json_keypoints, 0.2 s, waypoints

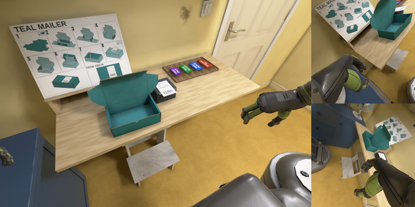R 205 -491 1016, 7 -5 -100, 63 77 0, 66, tips 15 6 125, 24 88 125, 7 87 125, -10 40 66, -22 39 59. L 411 300 997, -8 -16 -98, -91 42 0, 30, tips 14 -25 124, 24 -69 126, 6 -69 125, -10 -40 66, -22 -39 59. Base. Head -26 46. Camera 92 -35 1414, 63 -30 -72, -43 -90 0
{"right": {"points": [197.0, -484.3, 1135.9, 177.6, -524.1, 1016.3, 232.3, -457.4, 1016.3], "thumb": [15.0, 6.2, 124.7], "index": [24.2, 87.6, 125.0], "middle": [6.6, 87.3, 125.4], "ring": [-10.1, 39.9, 65.8], "little": [-21.8, 39.4, 59.2]}, "left": {"points": [420.6, 319.1, 1115.2, 388.6, 309.9, 997.2, 433.9, 289.2, 997.1], "thumb": [14.4, -24.5, 123.8], "index": [23.7, -69.4, 125.7], "middle": [6.2, -69.2, 125.1], "ring": [-9.6, -39.7, 66.0], "little": [-21.6, -38.8, 59.1]}, "base": [0.0, 0.0, 0.000], "head": [-0.449, 0.798]}

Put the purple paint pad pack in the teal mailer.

{"right": {"points": [197.1, -482.2, 1136.7, 177.9, -522.0, 1017.2, 232.2, -455.7, 1017.1], "thumb": [15.1, 7.0, 124.9], "middle": [6.6, 88.0, 125.3], "ring": [-10.1, 39.9, 65.9], "little": [-21.6, 39.4, 59.3]}, "left": {"points": [420.7, 320.9, 1114.6, 388.7, 311.7, 996.6, 434.1, 291.0, 996.5], "thumb": [14.6, -24.6, 123.9], "index": [23.7, -69.3, 125.7], "middle": [6.2, -68.9, 124.7], "ring": [-9.6, -39.6, 65.3], "little": [-21.5, -38.8, 58.3]}, "base": [-0.1, -6.9, 0.008], "head": [-0.447, 0.798]}
